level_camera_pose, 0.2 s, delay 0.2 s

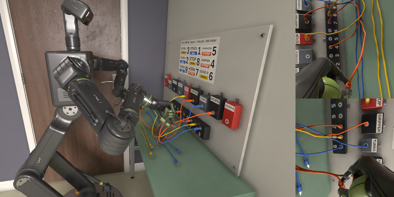R 113 325 684, 49 69 -53, 77 -6 63, 3, tips 13 33 124, 16 57 126, 7 45 64, -10 43 57, -22 41 52. L -30 407 1098, 37 69 62, -88 5 48, 2, tips 14 -34 125, 16 -58 126, 7 -44 65, -10 -42 58, -22 -41 52. Base. Camera 497, 1 29 96, 100 -2 0
R528581421549569447577494563003t500500500i500500500m500500500r500500500l500500500 L492602524537569562412505548002t500500500i500500500m500500500r500500500l500500500 B500500500

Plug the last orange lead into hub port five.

R527574443562569463554496584000t503514496i502487495m500500499r499500499 L499595525553570548431503572000t501487496i502513495m500499498r500500498l500499499
